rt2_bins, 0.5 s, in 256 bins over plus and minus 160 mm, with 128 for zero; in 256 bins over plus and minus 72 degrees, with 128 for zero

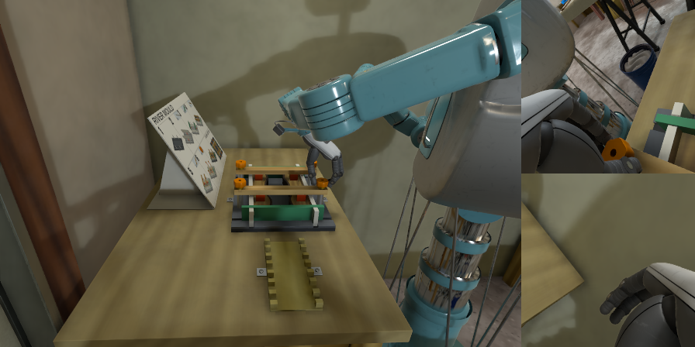R 429 -278 147, 1 -1 -100, 69 -73 1, 47, tips 15 15 124, 21 78 125, 4 78 126. L 362 112 96, 0 -1 -100, 100 -4 0, 20, tips 29 -30 123, 17 -69 125, 3 -61 124. Base. Camera 186 809 431, 42 -81 -41, -88 -47 2

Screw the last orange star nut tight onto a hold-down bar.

0 128 128 128 128 128 128 128 128 128 128 128 128 128 128 128 128 129 128 140 128 128 129 179 135 149 134 125 109 133 127 120 130 128 128 128
